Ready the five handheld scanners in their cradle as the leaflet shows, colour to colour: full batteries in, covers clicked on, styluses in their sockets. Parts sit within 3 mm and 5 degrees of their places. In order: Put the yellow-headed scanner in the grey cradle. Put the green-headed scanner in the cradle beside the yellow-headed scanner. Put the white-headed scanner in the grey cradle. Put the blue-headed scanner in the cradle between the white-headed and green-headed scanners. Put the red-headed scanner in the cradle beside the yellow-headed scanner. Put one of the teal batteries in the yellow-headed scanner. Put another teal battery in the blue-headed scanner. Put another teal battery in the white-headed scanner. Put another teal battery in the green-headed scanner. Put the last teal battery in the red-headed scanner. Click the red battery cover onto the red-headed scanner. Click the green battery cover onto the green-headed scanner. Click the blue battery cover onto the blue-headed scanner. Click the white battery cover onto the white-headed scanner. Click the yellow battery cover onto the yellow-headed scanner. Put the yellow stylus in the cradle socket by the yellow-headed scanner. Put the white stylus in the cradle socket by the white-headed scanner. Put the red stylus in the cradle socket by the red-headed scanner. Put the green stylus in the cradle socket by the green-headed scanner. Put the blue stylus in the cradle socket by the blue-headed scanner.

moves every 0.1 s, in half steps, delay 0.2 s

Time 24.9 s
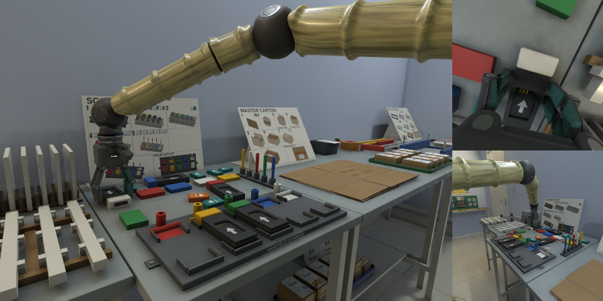C511 R422567431499600500422499438071e531460415

hold
hold
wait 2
R500486500
R501464498
R510442500500506500500
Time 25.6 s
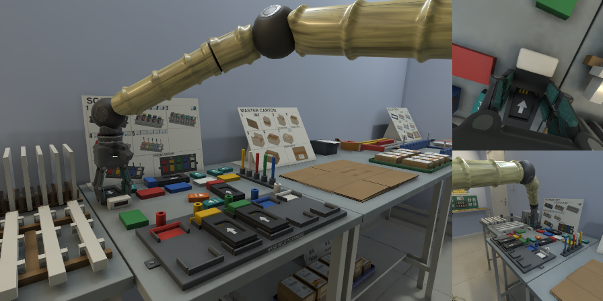C511 R422567431499600500422499438057e531459415

R524428498500516500500
R538438499500526500500
R550464500500532500500e542448521
R554486498498536499500
R556494499498538499500
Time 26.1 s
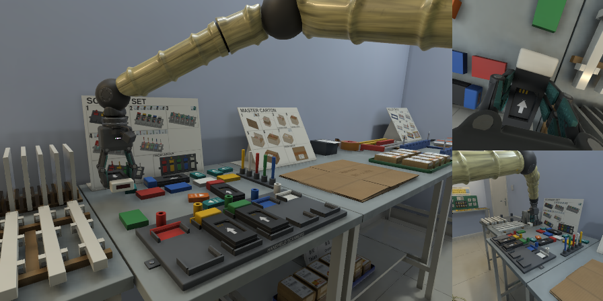C511 R428552431499600501414499450057e539444418

R556496499498538499500
R554498498500538500500
R556498499500536500500
R557498500498536499500
R557498497498538499500
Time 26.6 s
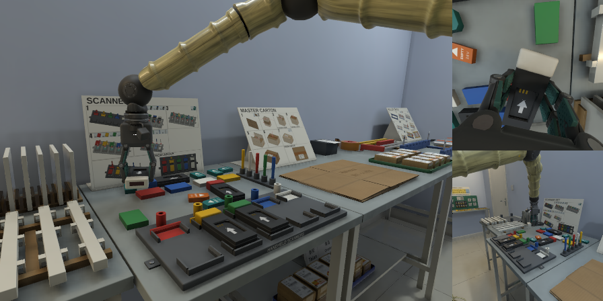C511 R444551430499600501401499484057e549432421

R556498499500538497500
R556498499501536498500
R554496498500536500500e530466503
R557496497498538499500
R557498497498538499500
